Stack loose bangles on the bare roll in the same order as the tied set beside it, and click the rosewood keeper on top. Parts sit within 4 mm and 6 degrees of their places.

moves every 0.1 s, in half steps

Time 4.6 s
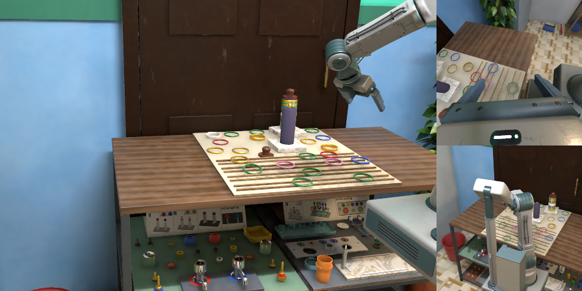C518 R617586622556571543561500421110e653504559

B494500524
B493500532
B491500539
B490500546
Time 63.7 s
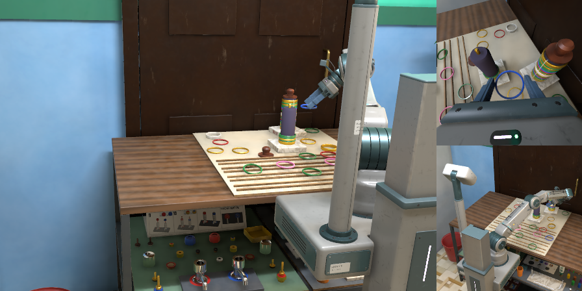C518 R588610722430571500501500600065e610557637

R428442437500456500500
R424454434500462500500
R427468439498472500500
R442486449498486500500
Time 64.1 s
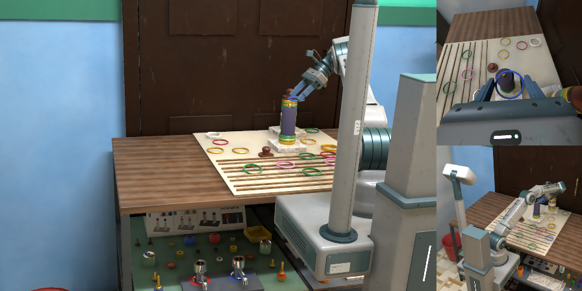C518 R573601709432571483477500597065e602550633

R461502465500494502500
R477508480
R489512492500500500500
R494516497
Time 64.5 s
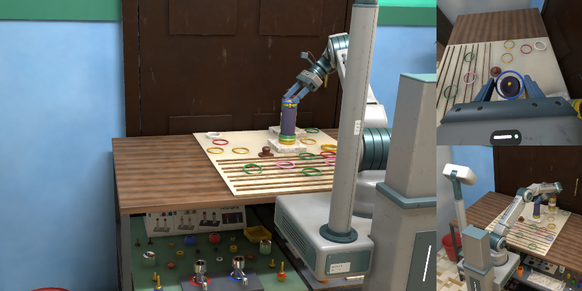C518 R569603706431571483476500597065e598545630

R496518497
R496518499
R498512500
R498506500
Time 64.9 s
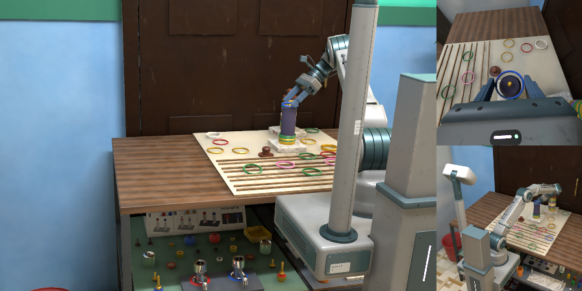C518 R568606705431571483476500597065e597545630

R500504500
hold
hold
hold
R500506500
